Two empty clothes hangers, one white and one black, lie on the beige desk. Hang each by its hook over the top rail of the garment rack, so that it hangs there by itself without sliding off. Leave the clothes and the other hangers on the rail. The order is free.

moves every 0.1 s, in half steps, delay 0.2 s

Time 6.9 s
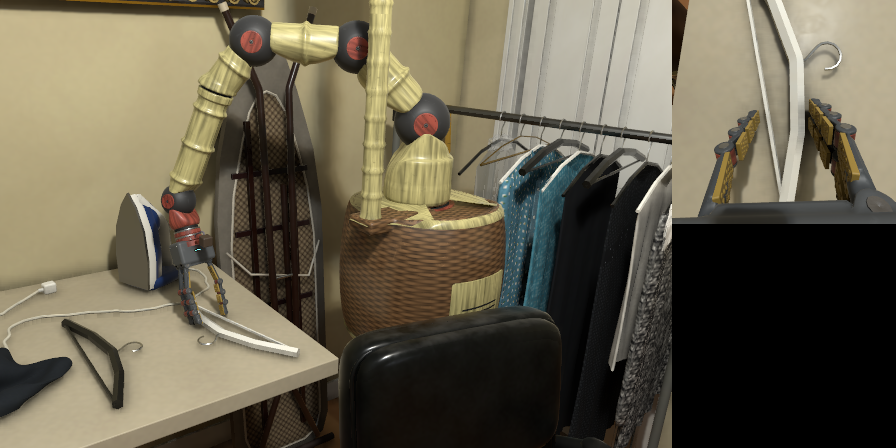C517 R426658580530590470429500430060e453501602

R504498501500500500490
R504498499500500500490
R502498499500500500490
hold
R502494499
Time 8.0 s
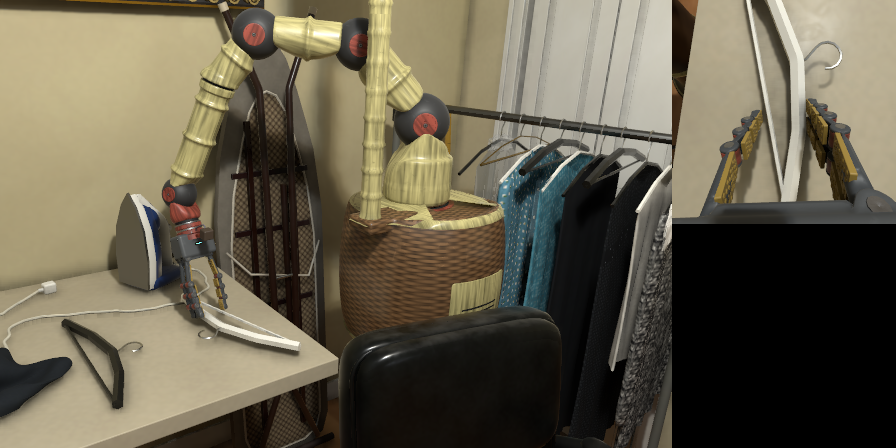C517 R427651581529591470428500430059e457492602

R513440499
R506466500
R504484501
hold
hold
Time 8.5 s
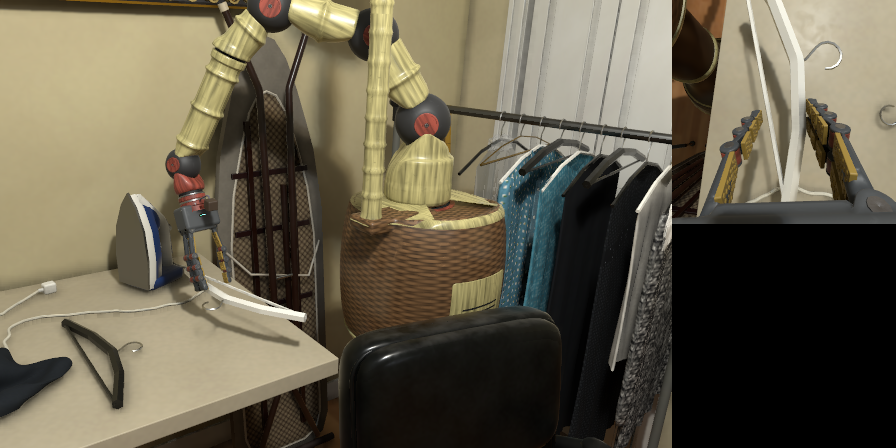C517 R429636581530591470429500430059e463483602

R502496499
R502494500
R503486511501494502500
R504476526505486505500
R506458549508474508500
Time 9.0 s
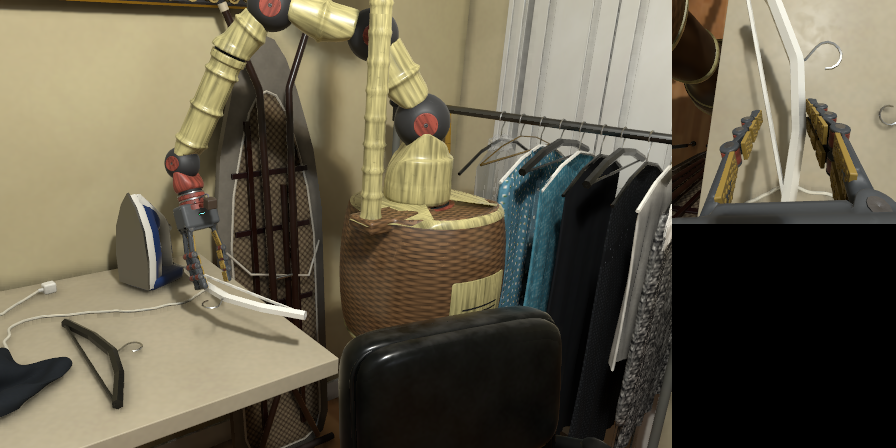C517 R429635582530591470429500429059e463482602

R511444571514462512500
R514430594517450515500
R520422608521442514500
R527420614524440512500
R537424614527438509500
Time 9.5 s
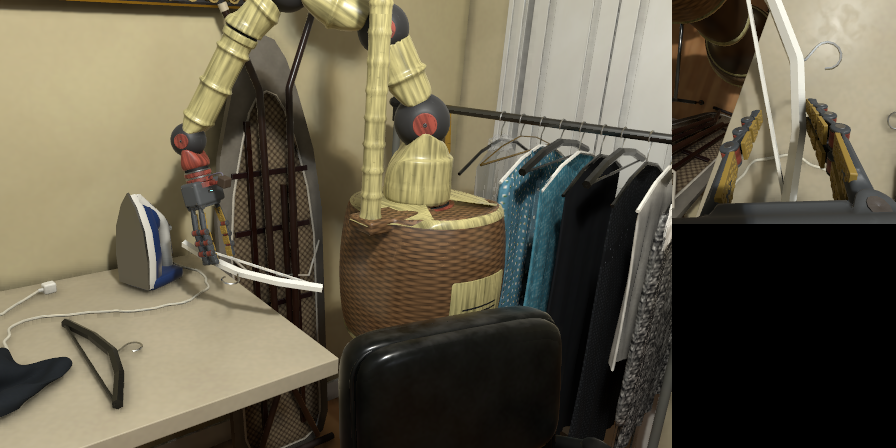C517 R432622601526596490458502409059e474468605

R548430611526438504500
R562434608525440500500
R575438605522442495500
R584440599518444492500
R594444594516448487500
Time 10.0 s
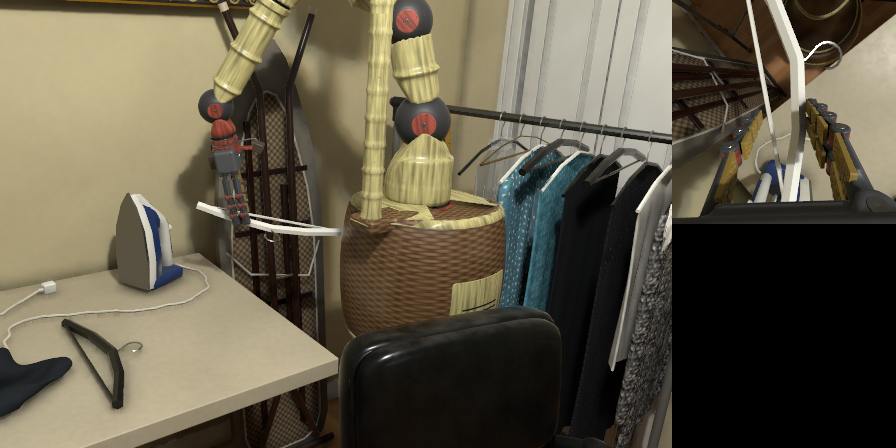C517 R445605629519596520509519402059e494453608

R600448587512452484500
R607454583509456480500
R612458578508458477500
R618462571504462474500
R624464564500464473500
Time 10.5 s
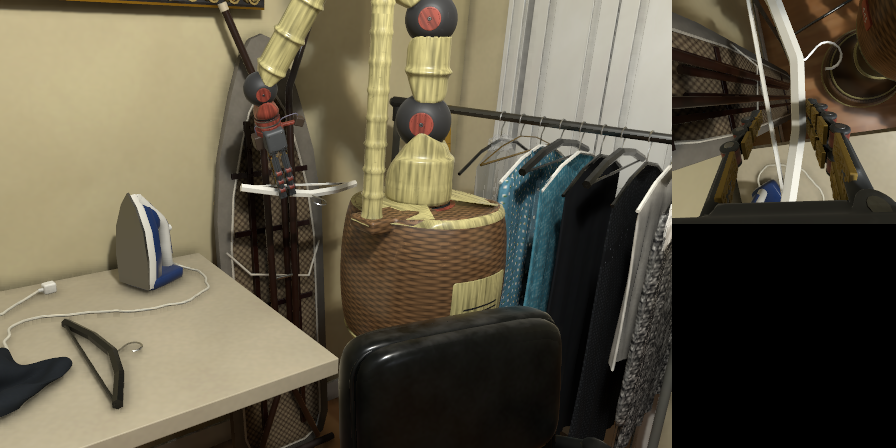C517 R470593650518592535551522417059e515443611

R628466557497468470500
R631470551494472466500
R635474546491476463500
R636476542485478459500
R640478535480482458500
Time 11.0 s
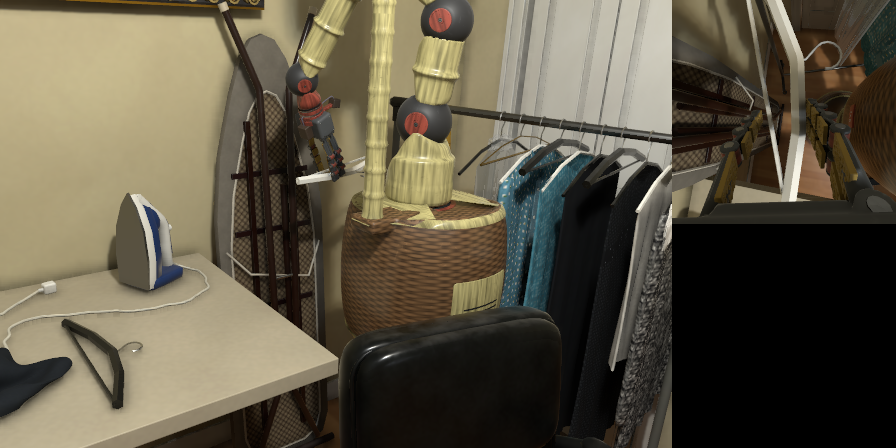C517 R501586664530588537575502434059e532438612

R641478529476486455500
R639480522471490451500
R634482517466492446500
R625482513460496445500
R615484510458500444500
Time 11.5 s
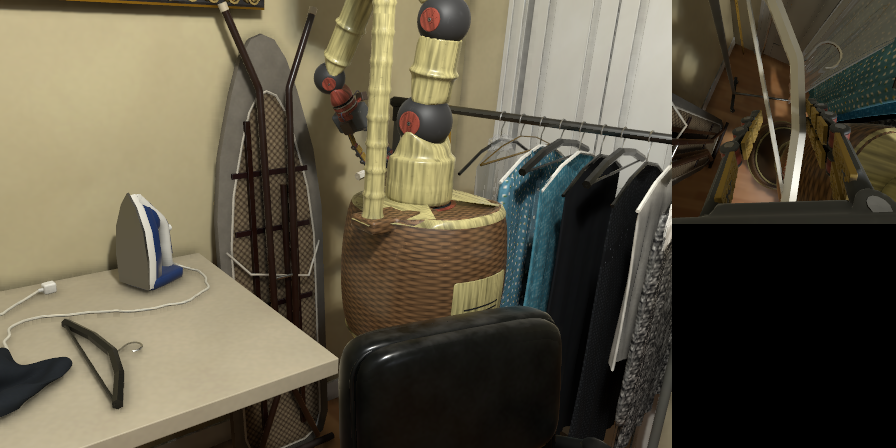C517 R535581671558579521575458449059e533437619

R603486507456504444500
R592488504456506444500
R579488505456506446500
R570490507455506448500
R562494516460506453500
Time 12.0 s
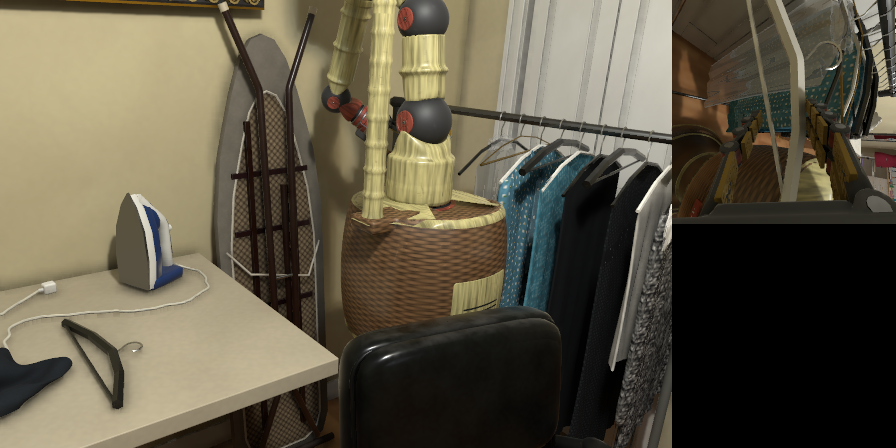C517 R559578674588547493544414473059e520448646

R556498524467506459500
R552502538476502471500
R552506546486500482500
R550506554494500490500
R548506557
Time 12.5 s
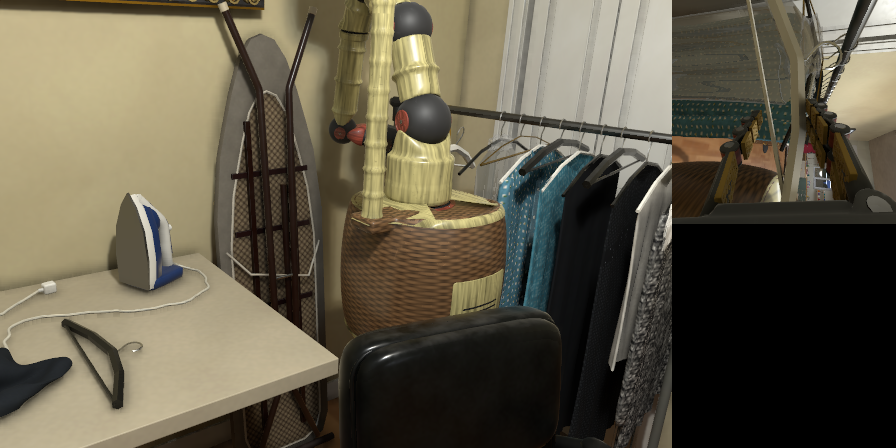C517 R573579682597516480516401496059e518466670

R542504554
R534502544
R523500531
R514500520
hold
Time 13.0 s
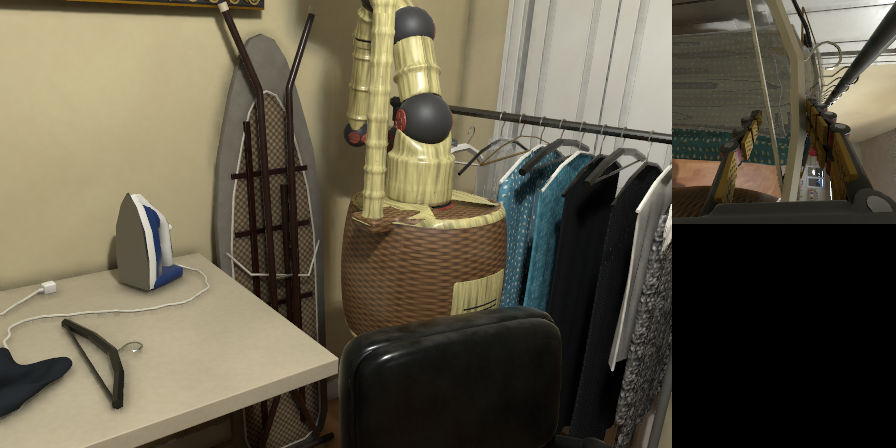C517 R583580694597515480514401497059e525470678

R502498500
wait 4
R499496496
hold
R499498496
R499498496
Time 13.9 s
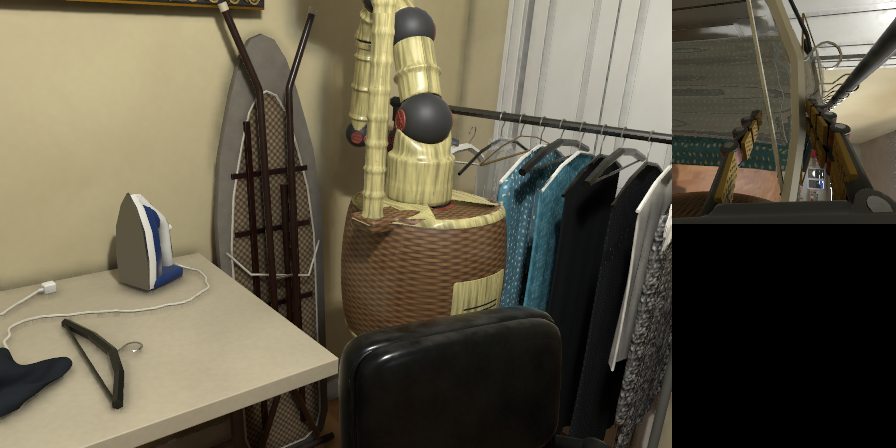C517 R583580695597515480514401497059e526470678

hold
hold
R506494501
R511490507
R519482515
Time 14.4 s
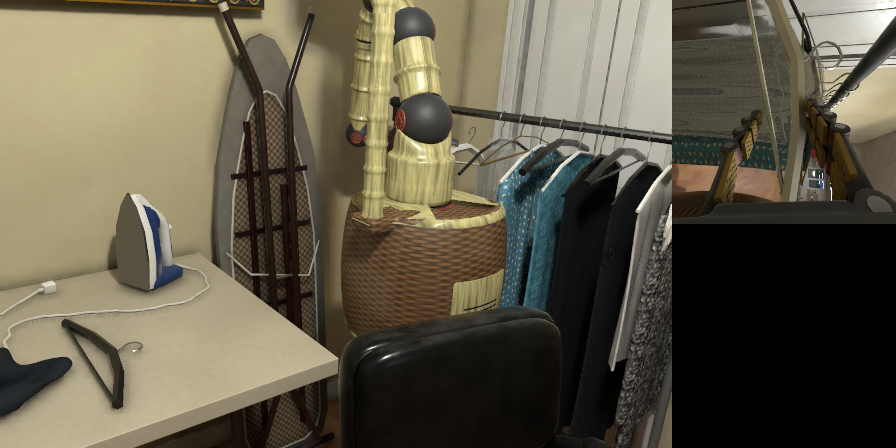C517 R584580695597514480514401497059e526470678

R522474520
R522466518
R519460513
R513456505
R508456500
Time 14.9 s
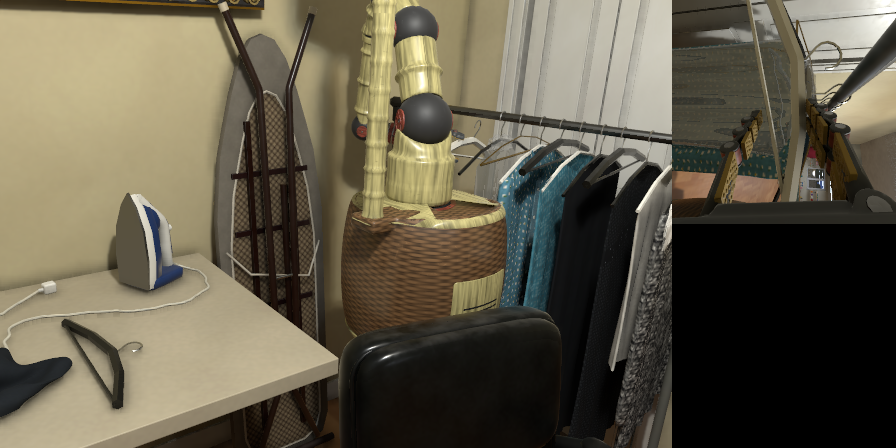C517 R589574700597515480515401497059e531466676

R505460495
R503466495
R501474494
R499482496
R499490496
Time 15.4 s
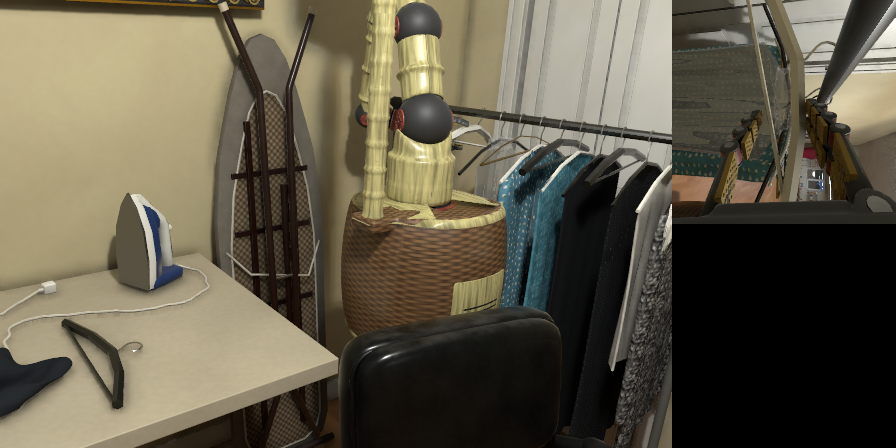C517 R590566700597515480515401497059e533460671

hold
hold
R500490494
R498484491
R497480487
R494478484
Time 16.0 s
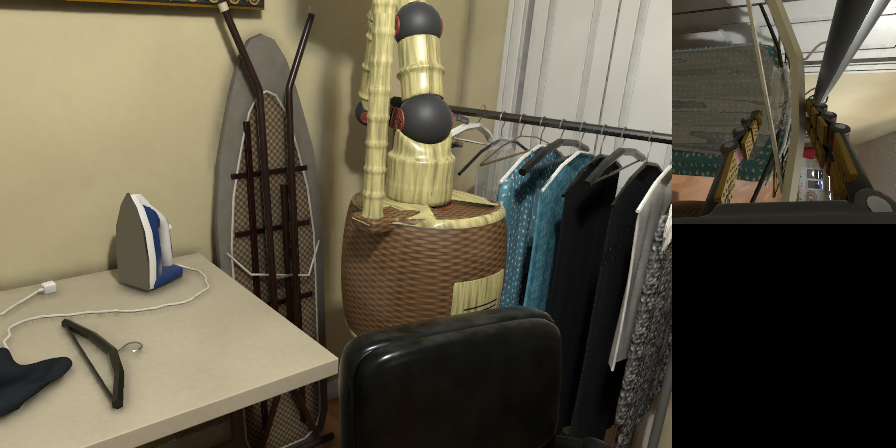C517 R590564699597514480514401497059e533458669

R492482484
R490486483
R488492481
R488496481
R488502483
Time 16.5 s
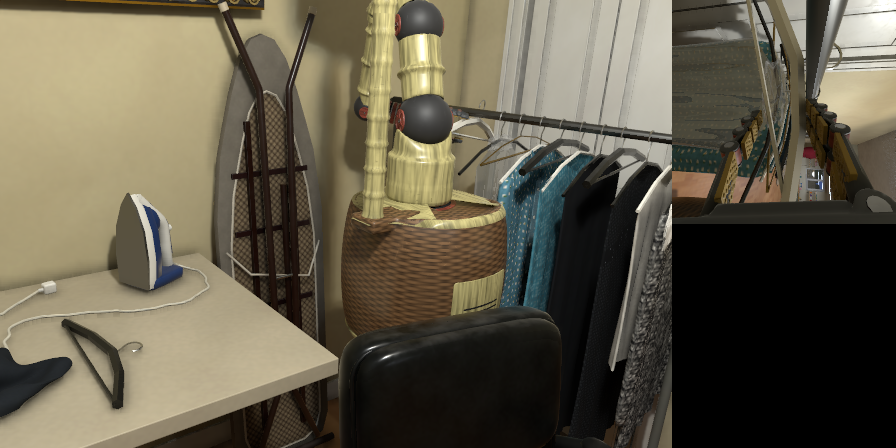C517 R588560696597515480514401497059e532456665

R489506485
R489512487
R490514489
R494514490
R498510493
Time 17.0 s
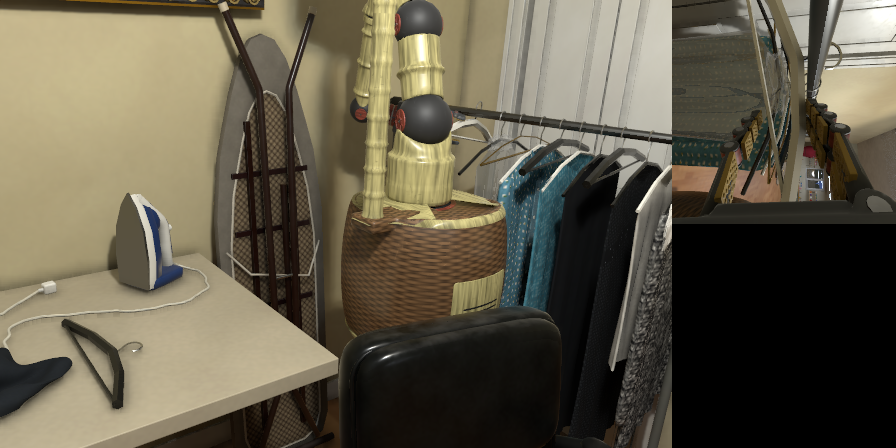C517 R585563693597514480514401497059e530457666

R499504496500500500500
hold
hold
R500496498500500500536
hold
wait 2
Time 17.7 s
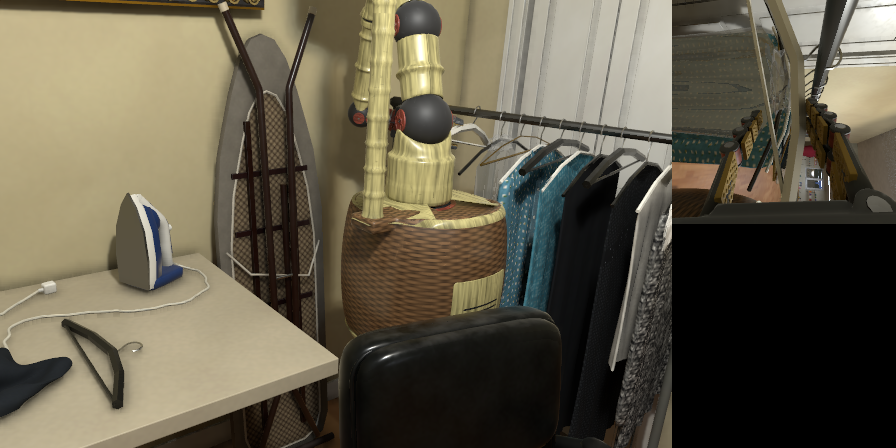C517 R584565692597514480514401498059e529458667

hold
hold
hold
hold
hold
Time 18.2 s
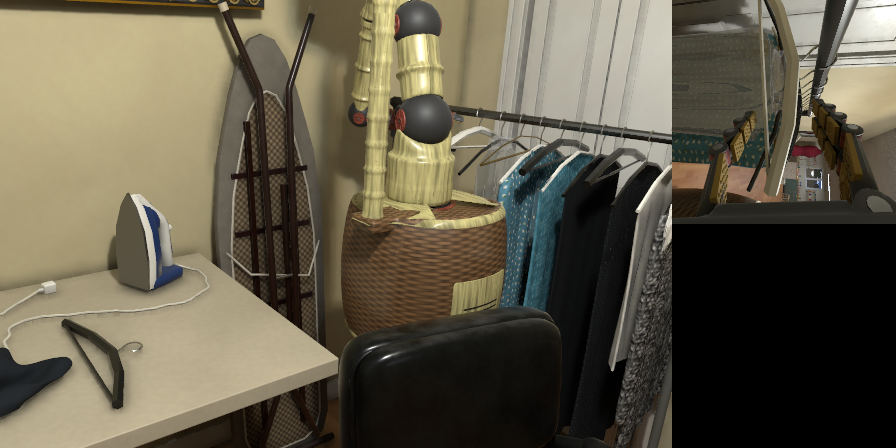C517 R584565692597514480514401497084e529458667

hold
R499498496
R493496496
R484494496
R468490494501500502500
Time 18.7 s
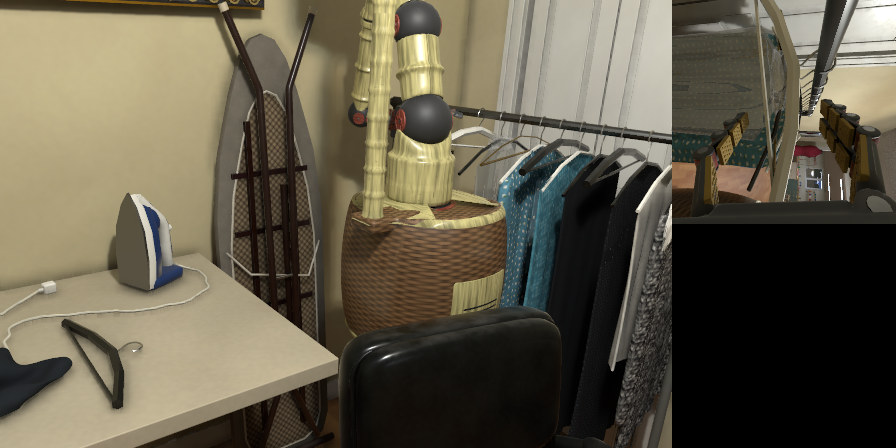C517 R584565692597514480514401498095e529458667

R456490487506502508500
R440492475515502516500
R431496462520504526500
R422502448530508538500
R417508438535512548500
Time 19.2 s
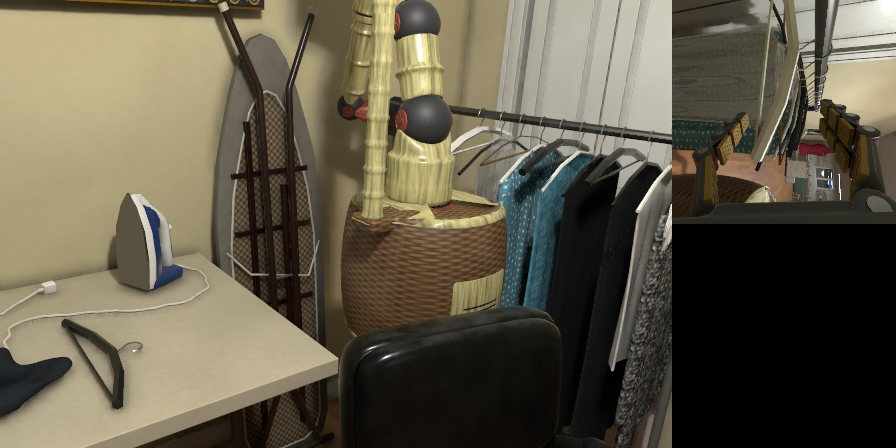C517 R572564688595525481524403489095e525452657

R408512430538514553500
R401516428538516553500
R390520427534520552500
R386522428531524551500
R384522430525528548500
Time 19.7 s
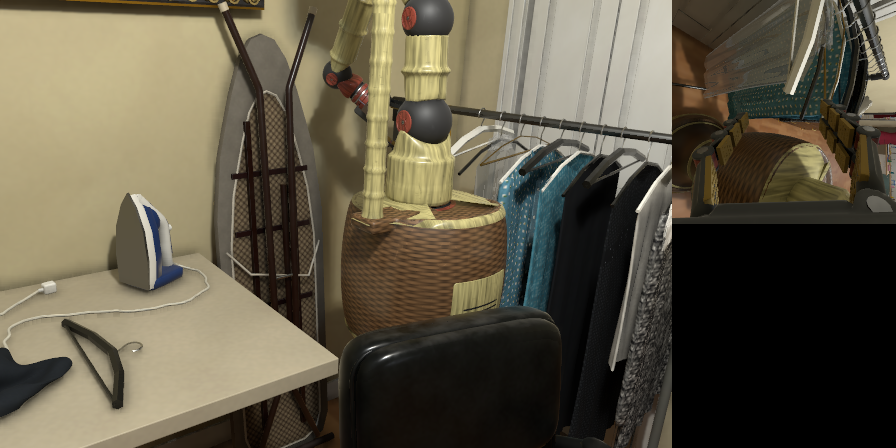C517 R547567671574566487556429456095e532438628

R384520430520530544500
R382520427513532538500
R382520427508534535500
R385520426504534532500e497496487
R385518426500536531500e492496492
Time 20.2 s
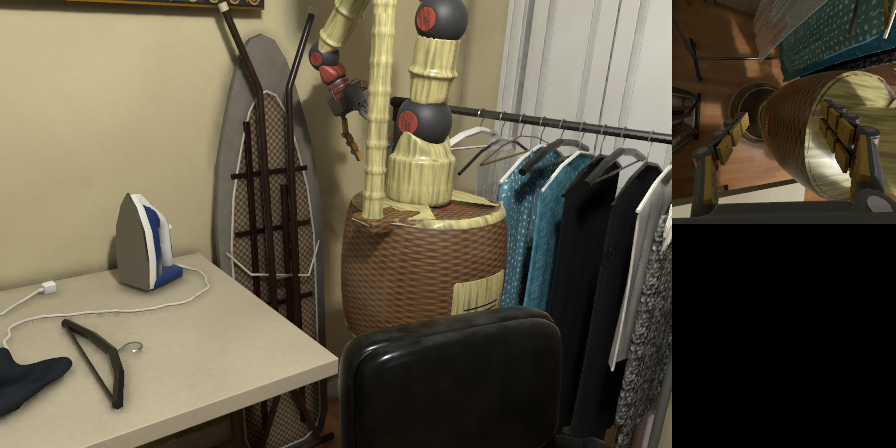C517 R517573653545589487560460431095e538435613

R385518424498538526500e482500500
R385518424494538523500e472506505
R387518424491538520500e463508507
R387516424489538518500e458510512
R388518422488538514500e450512512
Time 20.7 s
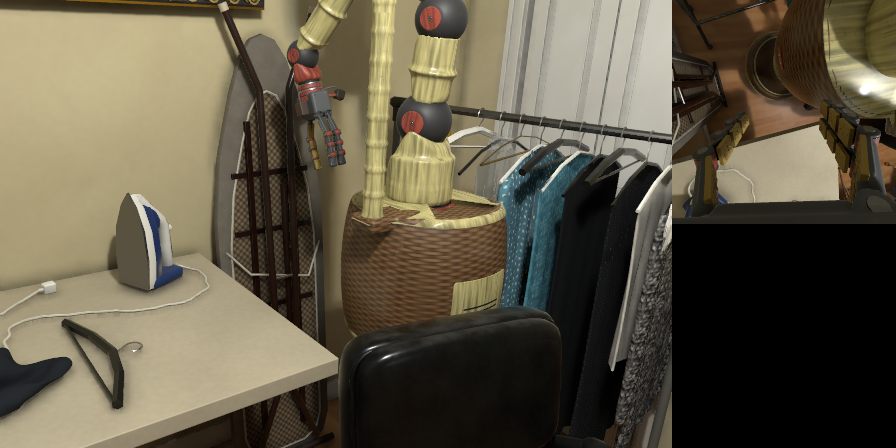C517 R487578635522595477543470415095e532435613

R388518422489538512500e442516510
R388520420490538508500e436518509
R390520421488536505500e430522507
R390522421489536503500e423526503
R391522423489536501500e419530500
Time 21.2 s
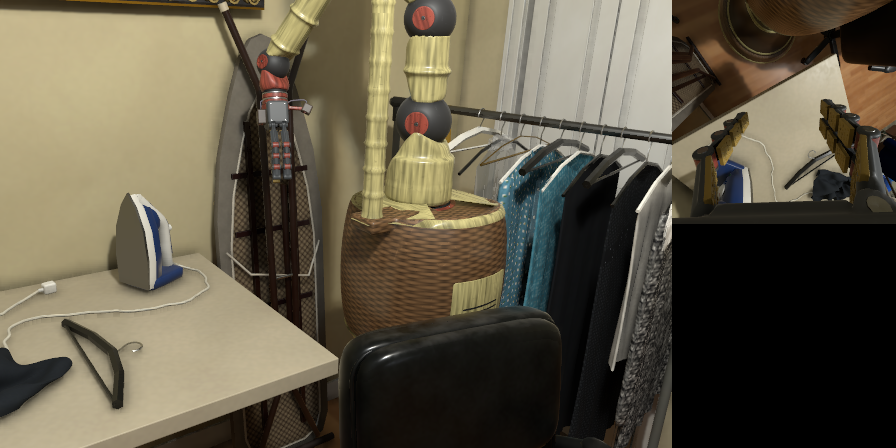C517 R458584615507594467516466407095e517439614

R392524421488534497500e415534495
R392526419489534495500e412540490
R395530418491532494500e411544484
R397532418492532492500e410548482
R399536419492532490500e406556479
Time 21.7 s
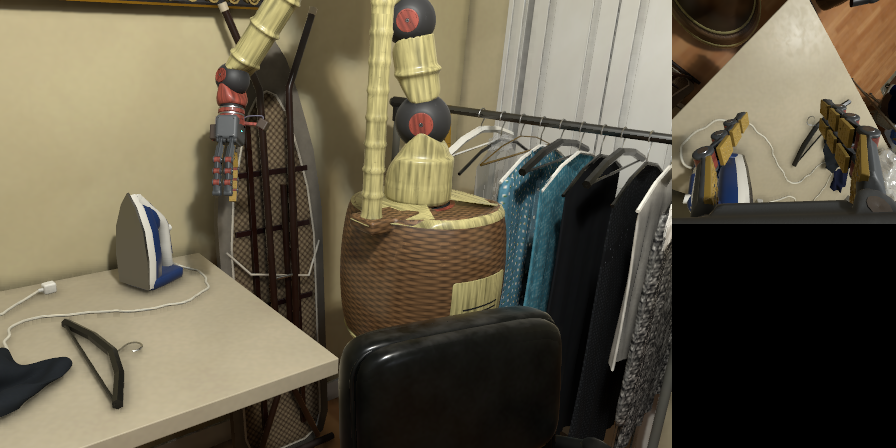C517 R430591596501591459487460409095e497447612

R399538419492532490500e407562475
R401542419493530486500e406570470
R401544419494528484500e405576468
R403550420494528482500e405586466
R407554419497528481500e408594463
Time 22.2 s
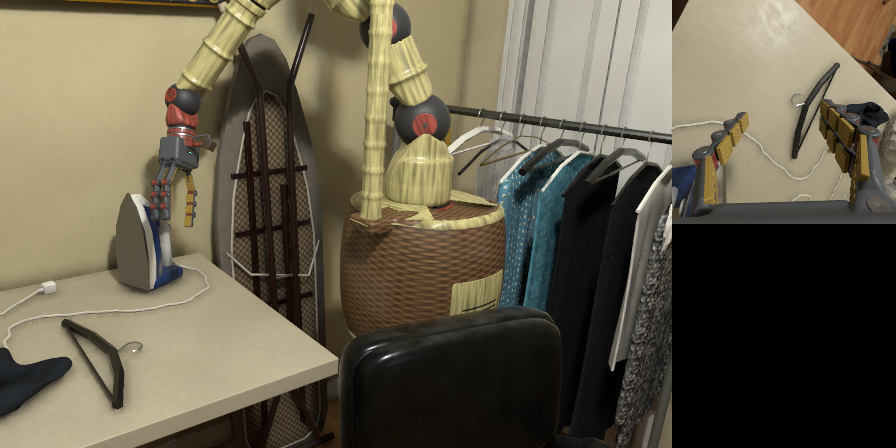C517 R404602575502589455459460418095e474462604

R411560420500526477500e409606459
R414564423502526474500e410620457
R421570427506526468500e412634457
R432574434508526467500e418648457
R446572445510524468500e429652462
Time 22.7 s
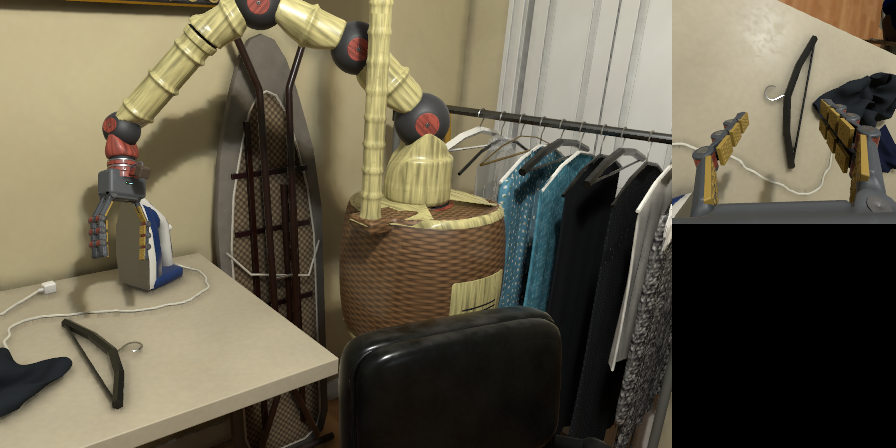C517 R381618556513588455434474430095e453488594

R461568459512522468500e442654467
R476550473510518476500e460626478
R489532487508512485500e474592487
R499512496503506495500
R504502499
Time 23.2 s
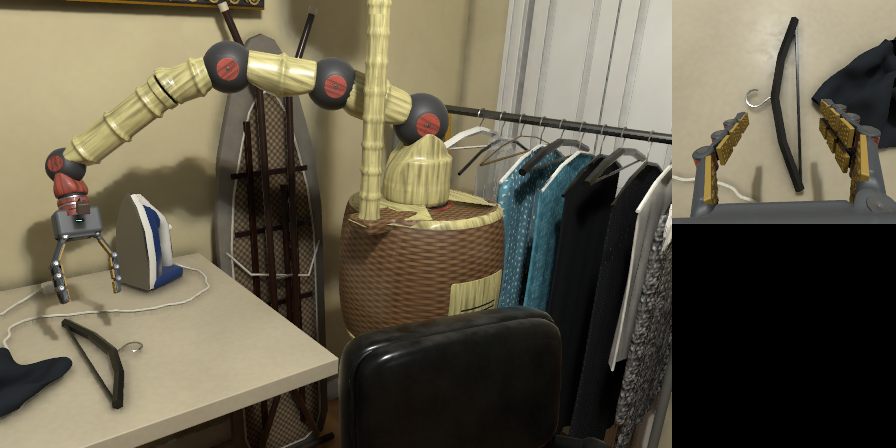C517 R371633546529587460420499440095e441517587

hold
hold
hold
hold
hold
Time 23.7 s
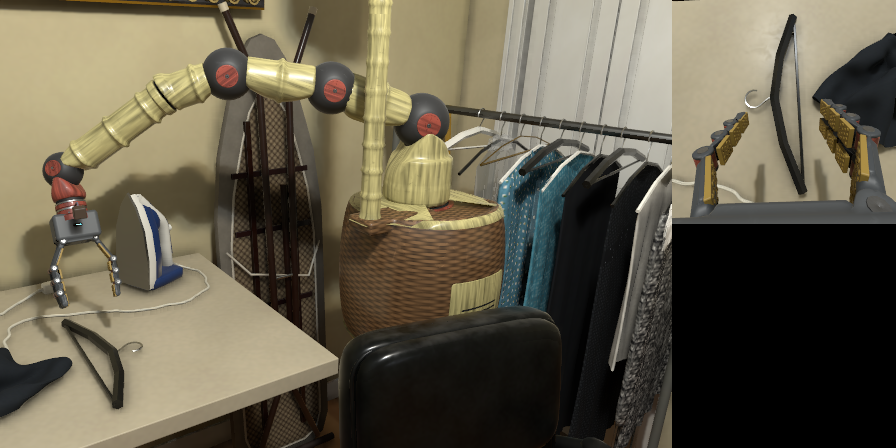C517 R371634546529587460419500441095e441518587

R505494503
hold
hold
hold
R503510497
